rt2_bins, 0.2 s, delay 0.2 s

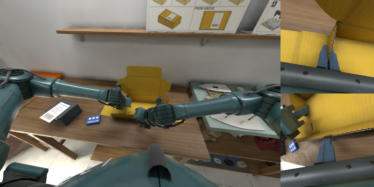R 374 56 60, 37 47 -80, 5 -87 -48, 0. L 497 161 18, 54 -2 -84, -3 -100 1, 2. Base. Head 8 42. Camera 109 11 477, 74 10 -67, 14 -99 0

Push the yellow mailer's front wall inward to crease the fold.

0 142 129 125 128 128 128 254 128 128 128 128 128 128 255 128 128 128 128 128
